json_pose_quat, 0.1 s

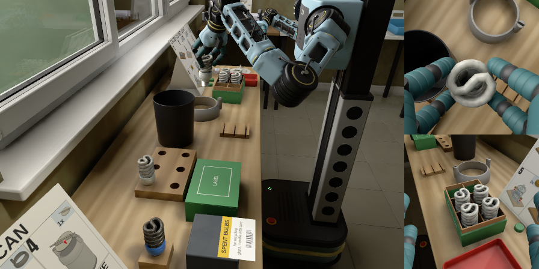R 300 -362 1000, 40 86 -30, 91 -42 0, 112, tips 19 -66 131, 19 66 131, -19 66 131, -19 -66 131. L 441 231 1059, 28 -39 -88, -84 -54 -2, 28, tips 19 22 130, 19 -23 131, -19 -23 131, -19 22 130. Base. Camera 296 1252 1373, 13 -85 -51, -99 -15 0
{"right": {"position": [0.300, -0.362, 1.000], "rotation": [0.316, -0.682, -0.433, -0.498], "gripper": 0.112, "thumb": [0.019, -0.066, 0.131], "index": [0.019, 0.066, 0.131], "middle": [-0.019, 0.066, 0.131], "ring": [-0.019, -0.066, 0.131]}, "left": {"position": [0.441, 0.231, 1.059], "rotation": [0.110, 0.850, -0.464, 0.224], "gripper": 0.028, "thumb": [0.019, 0.022, 0.130], "index": [0.019, -0.023, 0.131], "middle": [-0.019, -0.023, 0.131], "ring": [-0.019, 0.022, 0.130]}, "base": [0.000, 0.000, 0.000]}

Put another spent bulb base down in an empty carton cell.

{"left": {"position": [0.424, 0.167, 1.037], "rotation": [0.133, 0.803, -0.543, 0.208], "gripper": 0.013, "thumb": [0.019, 0.009, 0.127], "index": [0.019, -0.004, 0.124], "middle": [-0.019, -0.003, 0.124], "ring": [-0.019, 0.004, 0.124]}}
